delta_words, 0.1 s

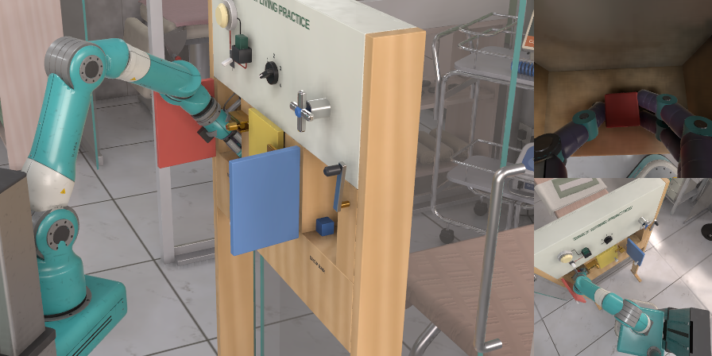R -45 744 1751, 57 78 26, 41 0 -91, 21, tips 0 -18 122, 10 16 123, -10 17 123. Camera 1766, 0 42 91, 100 0 0

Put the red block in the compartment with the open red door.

R right 2 down 2 away 1 tipaway 0 close 15t500508497i500494498m500495499
